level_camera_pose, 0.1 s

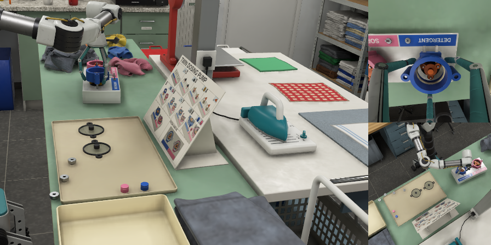R -335 662 1931, 0 100 0, -35 0 -94, 88, tips 0 -48 199, 45 26 199, -44 27 199. Base. Camera 752, 3 40 92, 100 -7 0
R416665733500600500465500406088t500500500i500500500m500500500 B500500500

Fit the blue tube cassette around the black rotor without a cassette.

R416668733500600500465500406074t500505500i487495499m512496499
